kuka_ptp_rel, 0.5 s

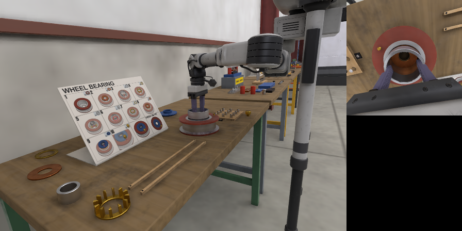R joints -99 98 87 135 83 87 144, 534 176 94, 1 1 -100, 0 100 1, 63. Torso joints 622. Base. Camera 93 1005 324, 56 -79 -25, -82 -56 -7

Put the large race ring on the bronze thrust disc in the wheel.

PTP_REL {A1 -0.21, A2 -0.80, A3 1.63, A4 0.22, A5 1.57, A6 -0.82, A7 0.11}
GRIP(66.5)
